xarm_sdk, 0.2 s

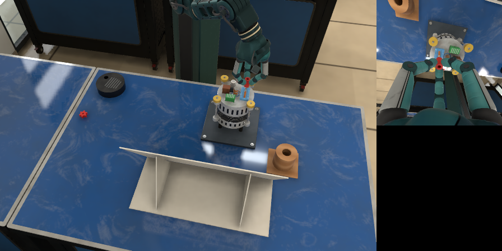R 55 556 245, 0 0 -100, 43 -90 0, 10, tips 0 -14 152, 12 7 152, -11 6 152. Base. Camera 614 1116 981, -33 -53 -78, -84 54 -1
arm.set_servo_cartesian([54.8, 556.1, 245.3, 179.9, 0.0, 25.4])
arm.set_gripper_position(57)
arm.move_thumb(0.0, -13.6, 151.8)
arm.move_index(11.6, 6.7, 152.2)
arm.move_middle(-11.0, 6.4, 152.2)
base.move(0.0, 0.0, 0.0)

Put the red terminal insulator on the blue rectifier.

arm.set_servo_cartesian([54.9, 555.7, 243.4, 179.9, 0.0, 25.4])
arm.set_gripper_position(0)
arm.move_thumb(0.0, -3.5, 146.7)
arm.move_index(-1.3, -3.3, 144.2)
arm.move_middle(1.0, -0.7, 145.1)
